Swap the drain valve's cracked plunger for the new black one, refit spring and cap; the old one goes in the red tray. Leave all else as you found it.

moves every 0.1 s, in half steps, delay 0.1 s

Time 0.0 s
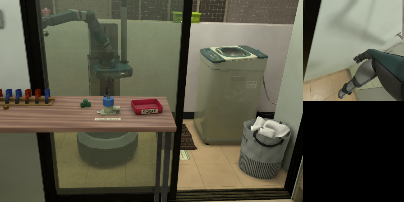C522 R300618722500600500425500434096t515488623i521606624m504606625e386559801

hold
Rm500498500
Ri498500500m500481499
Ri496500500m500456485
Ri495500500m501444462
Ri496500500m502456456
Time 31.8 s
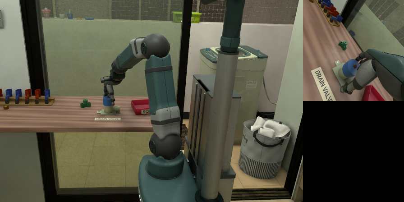C522 R454641591500600500453500588059t515498624i516600625m506544574e509553496

R487496484500496500500i500490502
R485496474500494500500
R486498465500494500500i500489502
R494498459500494500500
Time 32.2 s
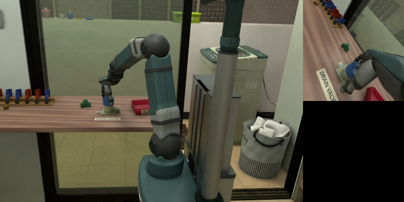C522 R451641587500600500450500587059t515498624i516599625m506544574e509553494

R508498460
R519498466
R527500472500502500500
R536500481500506500500i497497500
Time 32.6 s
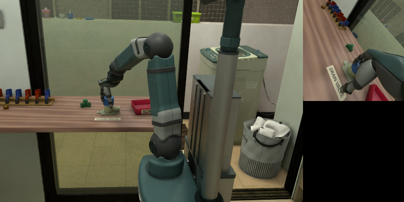C522 R452640579500600500448500585055t515498624i517591627m506544574e512551489

R538498493500508500500i497500500
R540498508500508500500i497503499
R540498518500510500500i497506499
R533498528500510500500i498509498
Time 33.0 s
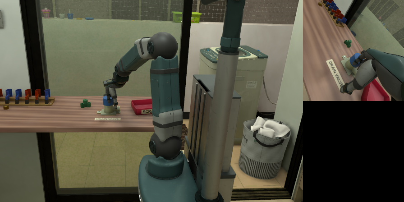C522 R460640578500600500452500588053t515498624i515587627m506544574e515550484

R525500535500508500500i498511498
R512500540500506500500i499514497
R500500543500504500500i500517497
R486500540i501518497
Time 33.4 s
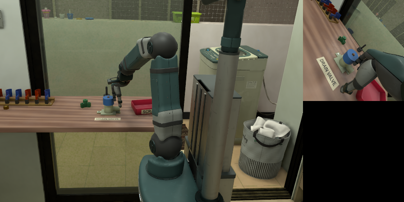C522 R464640586500600500458500591054t515498624i512590626m506544574e514551489

R475500534500498500500i502517497
R465498521500494500500i504510498
R461498509500492500500i504505499
R459500499500492500500i504500500
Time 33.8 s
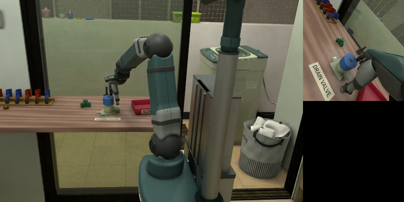C522 R459640591500600499456501590062t515498624i513606623m506544574e512553494

R464502491501492502500i503497501
R470500480503492501500i501493502
R475500471500492500500i499492502
R486500465500494500500i499491502
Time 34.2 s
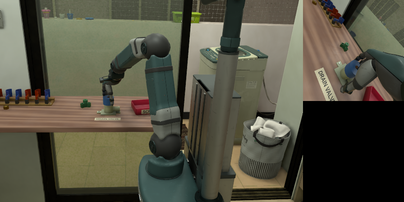C522 R452640588500600500451500587061t515498624i516603624m506544574e510553494

R495500461500496500500i499491501
R508502462i499490501
R521502466i499490501
R531500475500504500500
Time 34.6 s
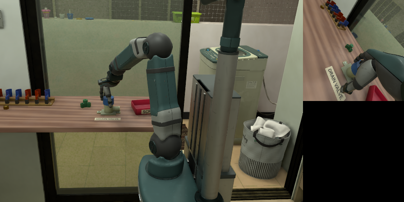C522 R452640581500600500448500585058t515498624i517598625m506544574e511552490

R540502486498506501500i498493501
R541502501497508499500i497496501
R541502511497510499500i496500500
R538502524500510500500i496504500
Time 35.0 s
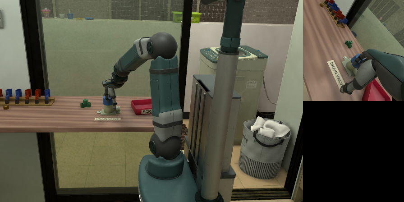C522 R458640578500600500451500587053t515498624i516587626m506544574e515551485

R532502532500510500500i497507499
R523504540500508500500i498510499
R509504544500506500500i499513498
R496504543i500516498
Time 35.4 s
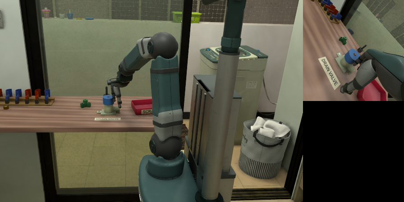C522 R464640583499600501456499590052t515498624i512585627m506544574e515551486

R483504539i501516497
R471504529497496499500i503513497
R463504519499494498500i504507498
R460502514500494500500i505502500
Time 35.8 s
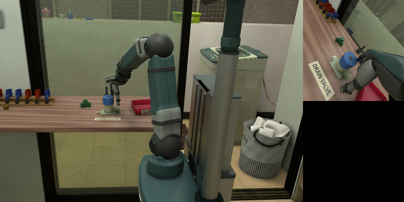C522 R459641591500600500456500590061t515498624i513604623m506544574e511553494

R460502514500494500500i504498501
R467500520i502495502
R475500519500496500500i499493502
R486500512
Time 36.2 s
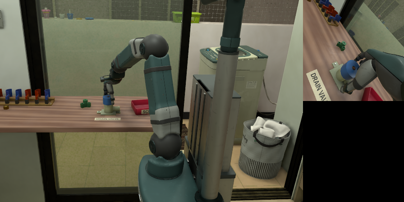C522 R453641594500600500453500588060t515498624i517601624m506544574e508554498

hold
hold
Ri500499500
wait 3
R500494500t500514500i500489500
R500490500
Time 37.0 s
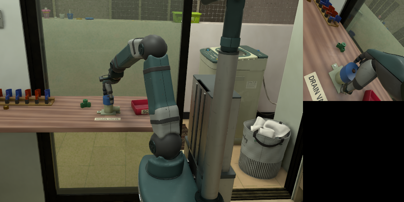C522 R452641595500600500453500588057t515498624i515595626m506544574e507555499

Rt500513500i500489500
R500498500t500512500i500489500
Rt500511500i500489500
Rt500498500i500489500
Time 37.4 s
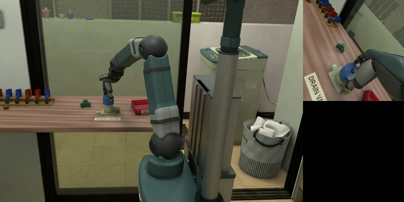C522 R452640595500600500453500588037t515512624i515583626m506544574e507555499

Rt501502500i501496500
R500498500t501511499i501489499m500500498
R500492500t502523497i502484497m500500497
R500488500t501523496i502481496
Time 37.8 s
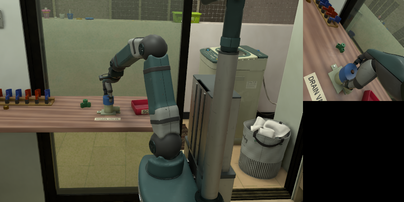C522 R452640595500600500453500588035t515511624i515579626m506544574e507555499

R500492500t501525496i502478495m500500497
Rt501523496m500500497
Rm500500497
Rm500500497
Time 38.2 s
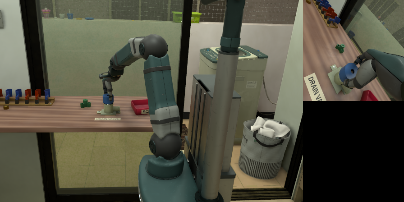C522 R451638595500600500453500588033t515513624i515579625m506544570e508555499

hold
Rm500500497
hold
Rm500500497
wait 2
R500486500m500501499
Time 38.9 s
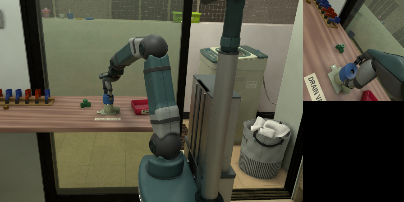C522 R451638595500600500453500588033t515513624i515579625m506544564e508555499

R502468499
R505448496
R511436491500502500500
R535448475500504500500
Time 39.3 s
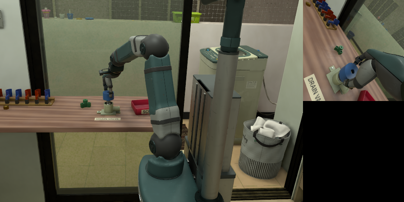C522 R452630595500600500453500588034t515513624i515579625m506545563e510553495

R559470459500508500500
R574488448500510500500
R580500446499510498500
R579520449497510499500
